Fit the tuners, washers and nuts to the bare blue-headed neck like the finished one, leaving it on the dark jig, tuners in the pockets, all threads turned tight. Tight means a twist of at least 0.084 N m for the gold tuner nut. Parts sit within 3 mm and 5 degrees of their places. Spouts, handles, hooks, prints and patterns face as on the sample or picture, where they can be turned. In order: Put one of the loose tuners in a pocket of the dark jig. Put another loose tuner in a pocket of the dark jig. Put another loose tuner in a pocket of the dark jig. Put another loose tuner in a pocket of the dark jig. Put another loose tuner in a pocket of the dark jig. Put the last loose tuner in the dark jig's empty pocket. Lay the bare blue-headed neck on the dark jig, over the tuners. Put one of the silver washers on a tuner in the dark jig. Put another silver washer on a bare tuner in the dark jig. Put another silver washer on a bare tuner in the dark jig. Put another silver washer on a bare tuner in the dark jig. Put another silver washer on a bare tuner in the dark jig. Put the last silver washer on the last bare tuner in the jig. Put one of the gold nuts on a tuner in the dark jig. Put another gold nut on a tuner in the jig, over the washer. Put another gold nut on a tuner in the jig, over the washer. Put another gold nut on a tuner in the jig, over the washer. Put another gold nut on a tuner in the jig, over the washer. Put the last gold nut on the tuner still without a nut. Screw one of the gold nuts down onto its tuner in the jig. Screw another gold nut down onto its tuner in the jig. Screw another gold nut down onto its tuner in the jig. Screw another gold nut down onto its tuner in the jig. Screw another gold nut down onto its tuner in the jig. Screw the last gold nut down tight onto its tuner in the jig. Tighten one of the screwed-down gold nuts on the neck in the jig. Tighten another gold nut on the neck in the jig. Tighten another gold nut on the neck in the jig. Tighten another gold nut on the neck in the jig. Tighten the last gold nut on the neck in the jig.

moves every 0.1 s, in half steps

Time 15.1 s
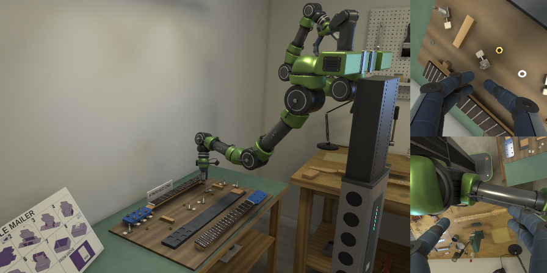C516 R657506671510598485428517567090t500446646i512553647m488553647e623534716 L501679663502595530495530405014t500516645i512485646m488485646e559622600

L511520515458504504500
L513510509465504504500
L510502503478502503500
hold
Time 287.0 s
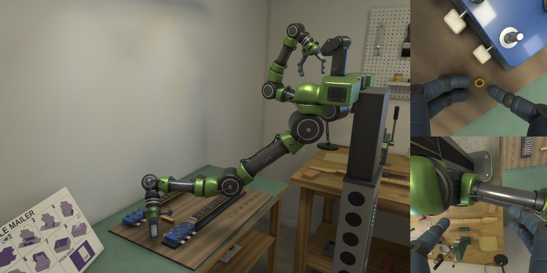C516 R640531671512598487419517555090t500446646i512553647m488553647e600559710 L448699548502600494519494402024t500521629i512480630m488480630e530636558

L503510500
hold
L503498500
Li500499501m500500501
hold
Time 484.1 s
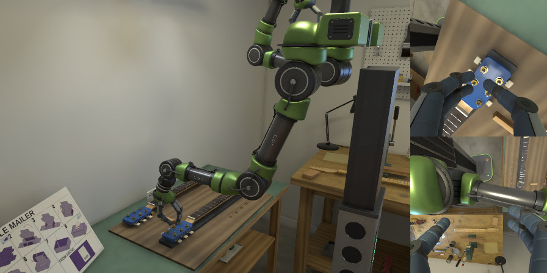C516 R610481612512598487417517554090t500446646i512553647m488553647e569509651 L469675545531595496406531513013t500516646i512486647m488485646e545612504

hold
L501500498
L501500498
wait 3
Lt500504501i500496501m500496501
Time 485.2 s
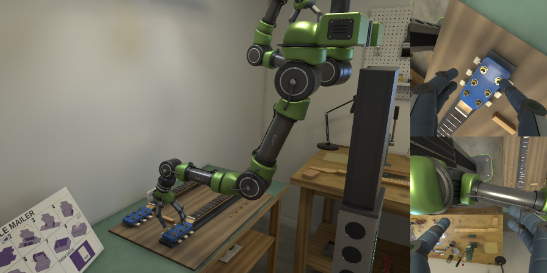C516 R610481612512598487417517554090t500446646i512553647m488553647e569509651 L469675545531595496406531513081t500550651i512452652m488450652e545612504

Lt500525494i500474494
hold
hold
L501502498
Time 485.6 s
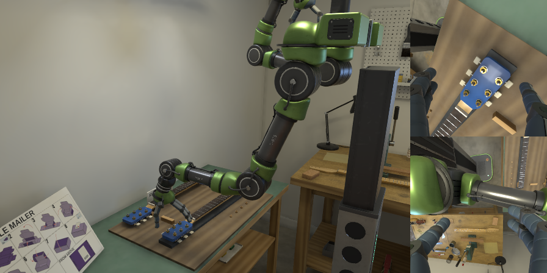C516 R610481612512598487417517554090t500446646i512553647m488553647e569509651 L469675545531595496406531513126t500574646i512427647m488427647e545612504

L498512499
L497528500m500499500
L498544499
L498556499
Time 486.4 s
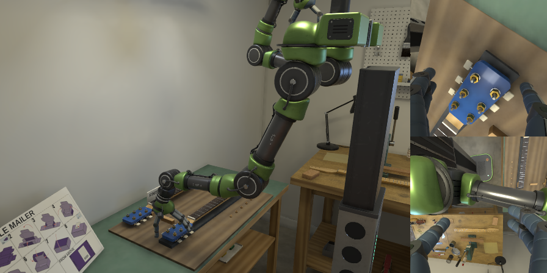C516 R610481612512598487417517554090t500446646i512553647m488553647e569509651 L468687545531595496406531513126t500575645i512426647m488426647e543611505

L506518495
L510510493
L511504491
L511500491
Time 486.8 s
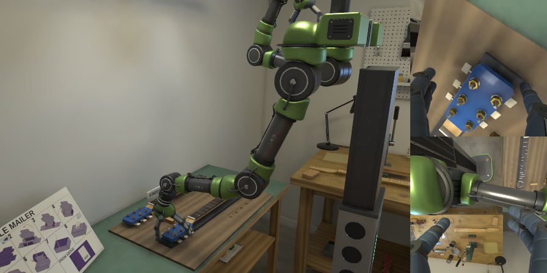C516 R610481612512598487417517554090t500446646i512553647m488553647e569509651 L469690544531595496406531513126t500575645i512426647m488426647e543612505

L513500489
L513498489
L515500489
L515500489
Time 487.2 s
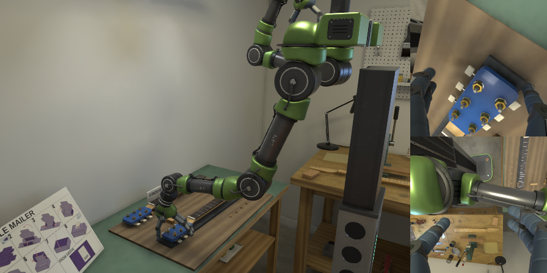C516 R610481613512598487417517554090t500446646i512553647m488553647e569509651 L471690543530595496406531513126t500577644i512426647m488426647e545613503

L517500487
L515500486t500495503
L514500488
Lt500492504
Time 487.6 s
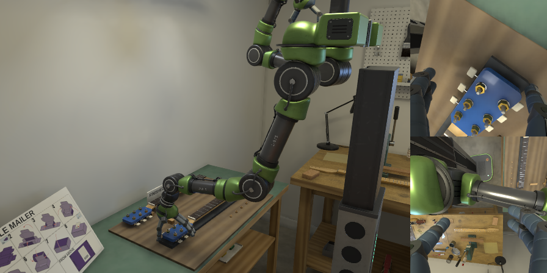C516 R610481613512598487417517554090t500446646i512553647m488553647e569509651 L472690543530595496406530514126t500580643i512426647m488426647e547613502

L510500493t500491504
Lt500490504
Lt500490504
Lt500490504
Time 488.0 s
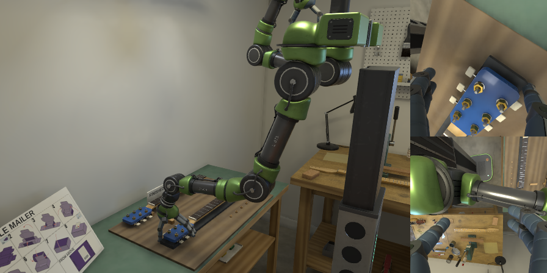C516 R610481612512598487417517554090t500446646i512553647m488553647e569509651 L472690542530595496406530514126t500577645i512426647m488426647e548613502

hold
Lt500492503
hold
hold
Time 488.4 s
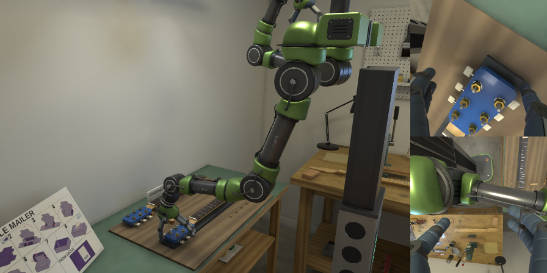C516 R610481612512598487417517554090t500446646i512553647m488553647e569509651 L473690542530595496406530513126t500574646i512426647m488426647e548614502

hold
hold
Lt500496501
Lt500497501
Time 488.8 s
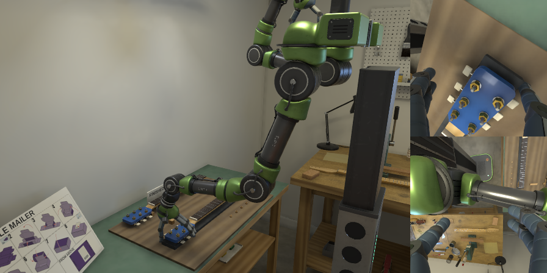C516 R610481612512598487417517554090t500446646i512553647m488553647e569509651 L473690542530595496406530513126t500572647i512426647m488426647e548614502

Lt500498501
Lt500499501
hold
L498498499t500500499
L493496502t500500499
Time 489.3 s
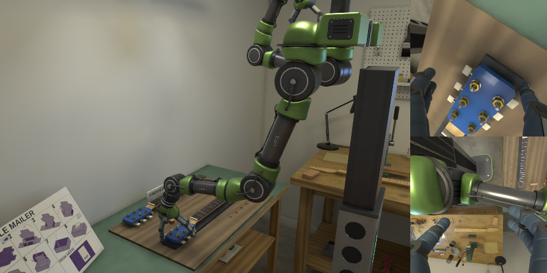C516 R610481612512598487417517554090t500446646i512553647m488553647e569509651 L473690542531595496406531513126t500572647i512426647m488426647e548613502

L489482505t500501499
L491464506t500503499
L492442504
L496424502t500501500i500501500m500501500
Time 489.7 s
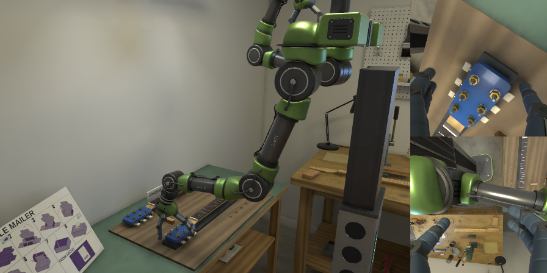C516 R610481612512598487417517554090t500446646i512553647m488553647e569509651 L471686543531595496406531513126t500574646i512426647m488426647e547613503

L493428485500490503500t500490500i500509500m500509500
L487448463501474506500t500488500i500512500m500512500
L479470437500452510500t500489500i500511500m500511500
L473482418499432512500t500490499i500511499m500510499
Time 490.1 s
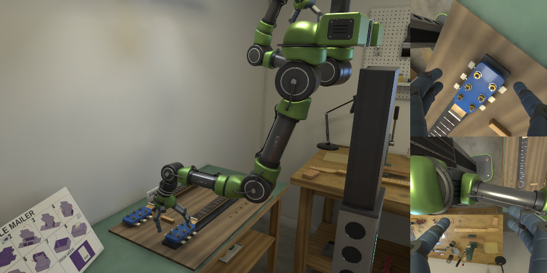C516 R610481613512598487417517554090t500446646i512553647m488553647e569509651 L470677539528596499404528503108t500563646i512438647m488438647e549614501

L469486410497416515500t500489500i500511500m500511500
L470488409495408516500t500489500i500512500m500511500
L471490414493406517500t500489500i500512499m500512500
L471490417490406517500t500489495i500512494m500511496
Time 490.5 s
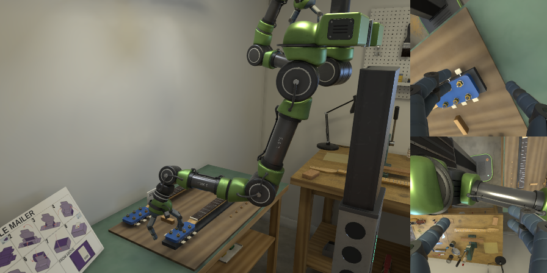C516 R610481612512598487417517554090t500446646i512553647m488553647e569509651 L464675525519598509412521458081t500550646i512452646m488451647e551615497

L472490420488406516500t500489491i500512489m500511491
L473490421485404514500t500487485i500513486m500513485
L471490422485404511500t500488488i500511490m500511488
L471490422483404510500t500489493i500510495m500511493
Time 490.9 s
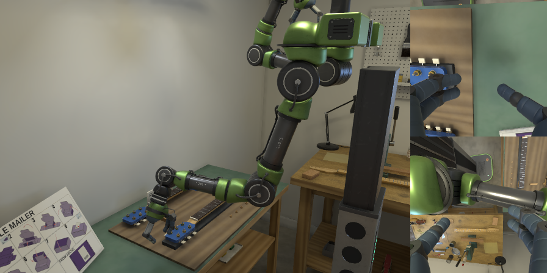C516 R610481612512598487417517554090t500446646i512553647m488553647e569509651 L460673513506599509443511418048t500533632i512469632m488468633e549614497

L467490416482406507500t500490497i500509498m500510497
L468492412481406506500t500489499i500513499m500511499
L468498415483416503500t500495499i500502499m500503499
L474506427486430502500t500497499i500502499m500502499
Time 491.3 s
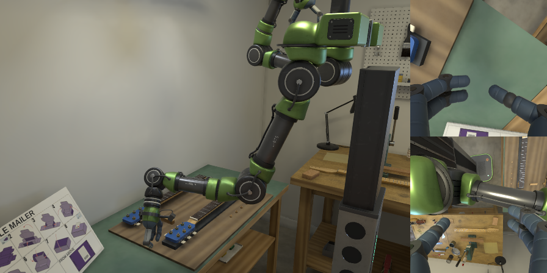C516 R610481612512598487417517554090t500446646i512553647m488553647e569509651 L455672501500600502484502401026t500523629i512480631m488478631e540612497

L482510447490452500500t500496500i500504500m500504500
L491508469493472500500i500505500
Lt500496501m500504501
Lt500499500i500501500m500501500
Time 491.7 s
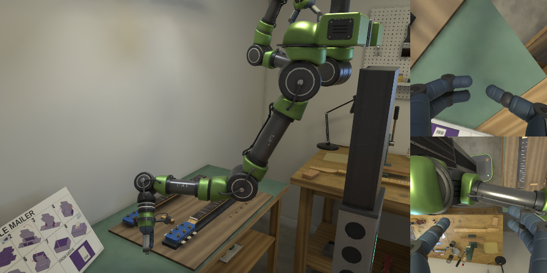C516 R609481612512598487417517554090t500446646i512553647m488553647e569509651 L452674493500600497511497401019t500519629i512483630m488482630e534609497

Lt500497498i500502499m500502499
Lt500499500i500499500m500501500
Lt500498500i500501500m500502500
Lt500497499i500502499m500503499
Lt500496498i500503499
L502498501t500501501i500500501m500501501
Lm500500501
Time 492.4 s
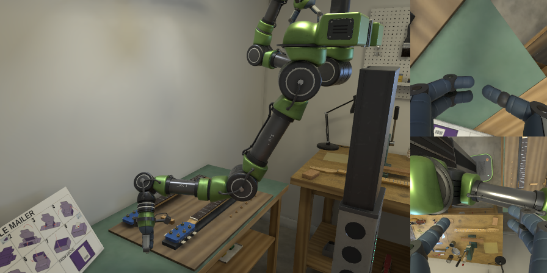C516 R610481612512598487417517554090t500446646i512553647m488553647e569509651 L451674493500600496512496401010t500513628i512486629m488486630e534609497

Li500499501
hold
L503500500
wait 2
B500499499
B501492495
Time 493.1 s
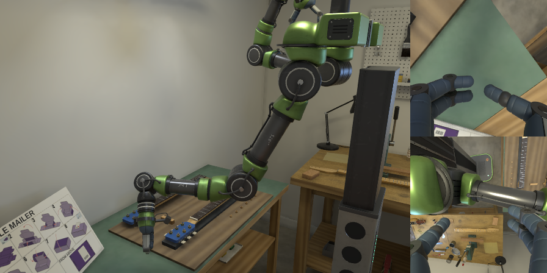C516 R610481612512598487417517554090t500446646i512553647m488553647e569509651 L452674494500600496512496401014t500516630i512485631m488485631e534609497

B502479489
B502465481
B502453475
B502445470
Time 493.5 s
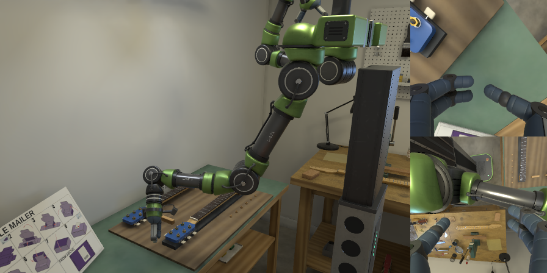C516 R622481625512598487421517558090t500446646i512553647m488553647e583510665 L457675516501600496506496400014t500516630i512485631m488485631e539609512

B503441467
B502441467
B502446470
B502454475
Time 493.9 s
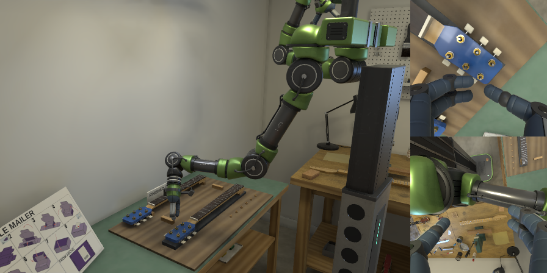C516 R646481647510598485426517565090t500446646i512553647m488553647e607509687 L471674552499600495497495400014t500516630i512485631m488485631e551609540

B502466480
R490496483 B501479487
hold
hold
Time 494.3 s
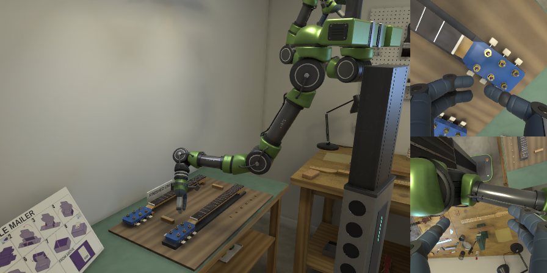C516 R653481652509598485428517568090t500446646i512553647m488553647e618509695 L475674563499600496494496400014t500516630i512485631m488485631e556609551

hold
hold
hold
hold
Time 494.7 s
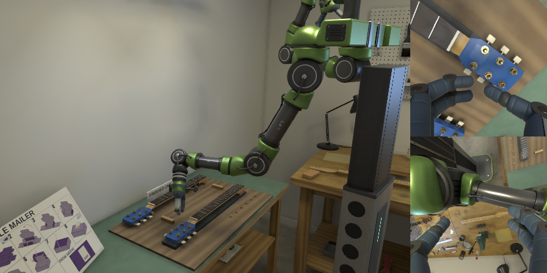C516 R651481650510598485428517568090t500446646i512553647m488553647e618509696 L474674562500600496494496400014t500516630i512485631m488485631e556609551

hold
hold
hold
hold
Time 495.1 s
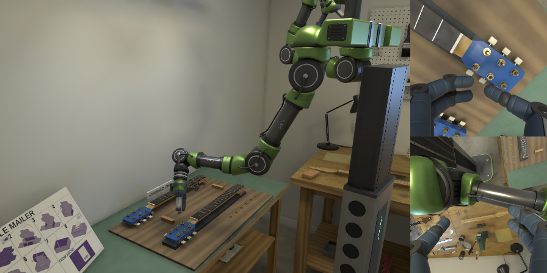C516 R652481652509598485428517568090t500446646i512553647m488553647e619509696 L475674563500600496494496400014t500516630i512485631m488485631e556609551

hold
hold
hold
L505518504
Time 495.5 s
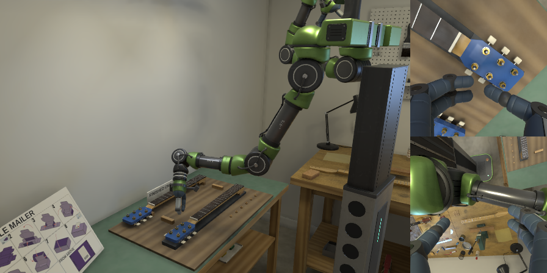C516 R651481651510598485428517568090t500446646i512553647m488553647e619509696 L475674562500600496494496400014t500516630i512485631m488485631e556609551

L508536506
L509552509
L507552508
L505538506
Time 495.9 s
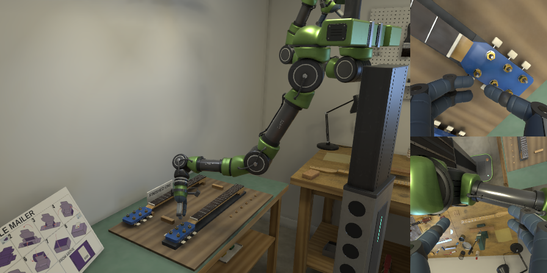C516 R652481651509598485428517568090t500446646i512553647m488553647e619509696 L476682563500600496494496400014t500516630i512485631m488485631e556609552

hold
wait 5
L502498497
hold
hold
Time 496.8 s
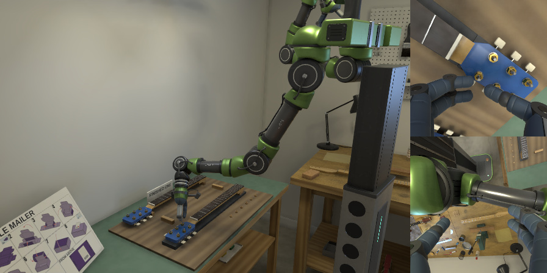C516 R652481651510598485428517568090t500446646i512553647m488553647e619509696 L476684564500600496494496400014t500516630i512485631m488485631e556609552

hold
L502512497502476501500
L502524497502450501500t500497498i500502499m500502499
L501534496502432501500t500498500i500502500m500501500
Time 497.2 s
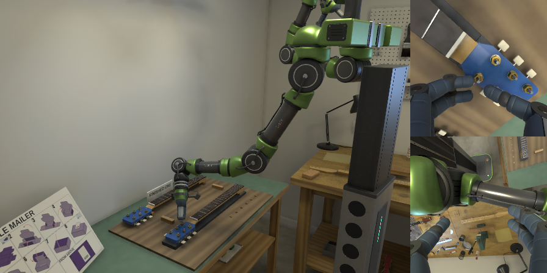C516 R652481651509598485428517568090t500446646i512553647m488553647e619509696 L476686564500600497508497400012t500515629i512486630m488486630e554608552

L501534496500430500500t500498499m500501499
L501524496500448500500t500497498i500502499m500503499
Lt500500501i500500501m500500501
Lt500501501m500500501
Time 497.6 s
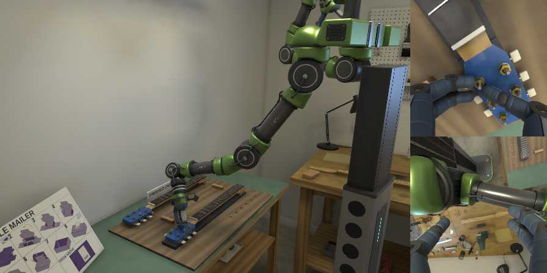C516 R651481651510598485428517568090t500446646i512553647m488553647e619509696 L476690563501600497535497406009t500513629i512487631m488487630e546604554

L504498498501496498500i500500501
hold
L503498500
hold
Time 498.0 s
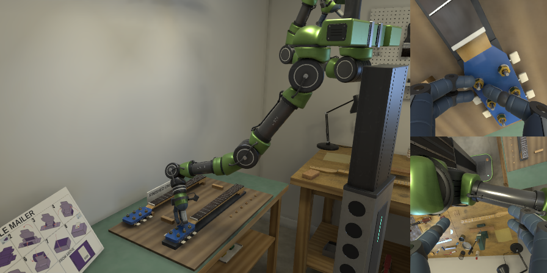C516 R652481651509598485428517568090t500446646i512553647m488553647e619509696 L476690563501600497536497407010t500514629i512487631m488487631e545603554

Lt500496500i500505499m500504500
Lt500495500m500505500
Lt500498500i500501500m500505500
Lt500501500m500505500
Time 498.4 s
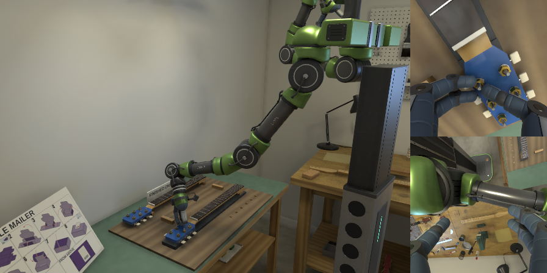C516 R652481651510598485428517568090t500446646i512553647m488553647e619509696 L476690563501600497536497407005t500512630i512488631m488492631e545603554

Lt500499499i500502499m500500499
Lt500495498i500504498m500501499
hold
Lt500496498m500501499
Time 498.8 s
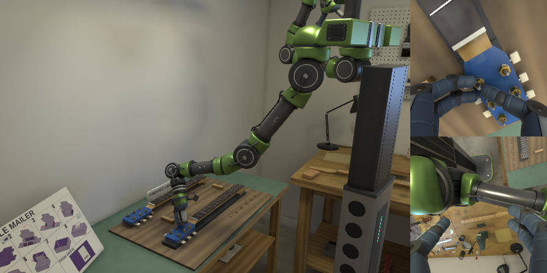C516 R652481651509598485428517568090t500446646i512553647m488553647e619509696 L476690563501600497536497407002t500510629i512488631m488493630e545603554

Lt500498499i500504498
Lt500498499i500505498m500501499
Lt500497499m500501500
Li500505497m500502499
Lt500496498i500506497
Lm500502499
hold
L503500500500506500500t500495497i500507496m500502499
L503500500500514500500
L503500500500520500500t500493496i500508495
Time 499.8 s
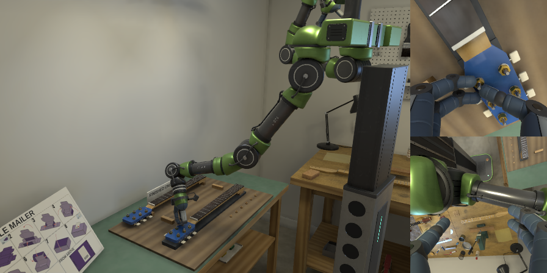C516 R652481651510598485428517568090t500446646i512553647m488553647e619509696 L476690563501600497533497406000t500509628i512488631m488497628e546603554

L503500500500522500500
L503500500500524500500i500509495m500502499
L502500501500524500500
L502500501500524500500t500492495i500511495m500502499
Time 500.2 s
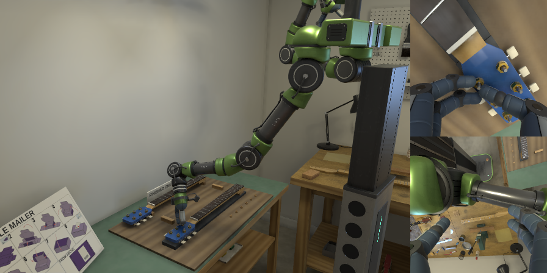C516 R652481651510598485428517568090t500446646i512553647m488553647e619509696 L476690563501600497521497402000t500509628i512488631m488498627e548605554

L502500501500522500500
L503500500502522501500t500491494i500511494m500502499
L503500500502522501500
L503500500499524502500t500490493i500512493m500503498
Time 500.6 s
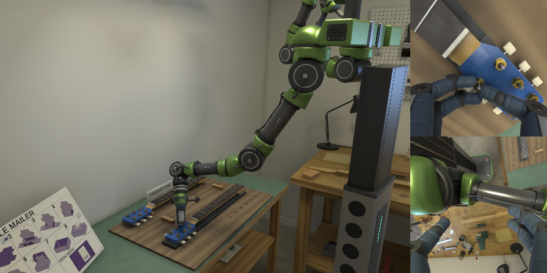C516 R652481651510598485428517568090t500446646i512553647m488553647e619509696 L476690563500600497509497400000t500509628i512488631m488499627e551606553

L502500501499524502500
L502500501499524502500t500489493i500513493
L502500501500522500500
L503500500500522500500t500488492i500514492m500503498
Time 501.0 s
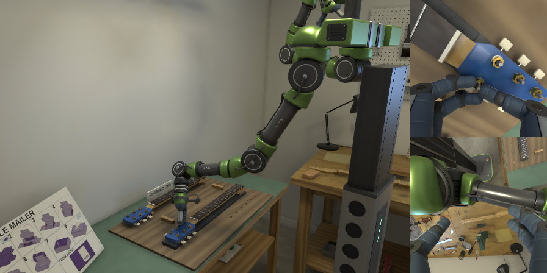C516 R652481651510598485428517568090t500446646i512553647m488553647e619509696 L476690564500600497496497400000t500509628i512488631m488499627e553608552

L502500501500522500500
L502500501500524500500
L502500501500524500500
L503500500500524500500
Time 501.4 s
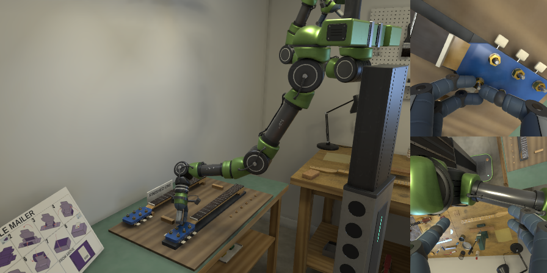C516 R652481651510598485428517568090t500446646i512553647m488553647e619509696 L476690564500600497484497401000t500509628i512488631m488500626e556609552

L503500500500524500500
L504500501500526500500
L503500502500528500500
L503500502500530500500
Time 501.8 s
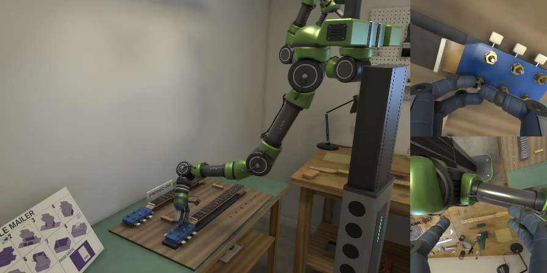C516 R652481651510598485428517568090t500446646i512553647m488553647e619509696 L476690564499600497470497405000t500509628i512488631m488500626e559610551

L504500501502530501500
L504500501502532501500
L504500501500532500500
L504500501499532502500
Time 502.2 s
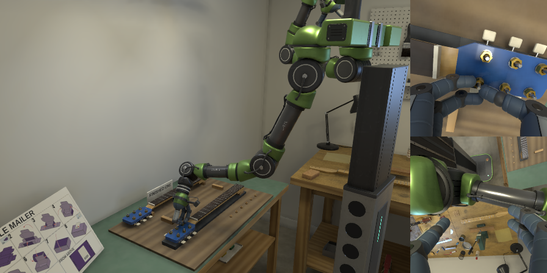C516 R652481651510598485428517568090t500446646i512553647m488553647e619509696 L476690564499600498455497411000t500509628i512488631m488500626e562612549

L504500501499532502500
L504500501500532500500
L504500501500532500500
L504500501500532500500
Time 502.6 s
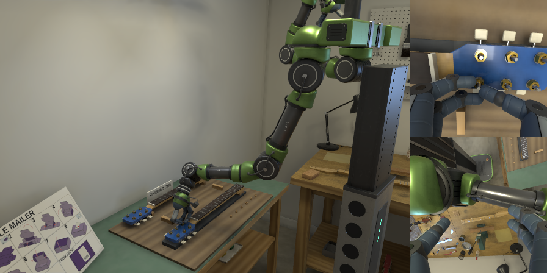C516 R652481651510598485428517568090t500446646i512553647m488553647e619509696 L476690564498600498440497420000t500509628i512488631m488500626e565613548

L504500501500532500500
L504500501500532500500
L504500501500530500500
L504500501500526500500
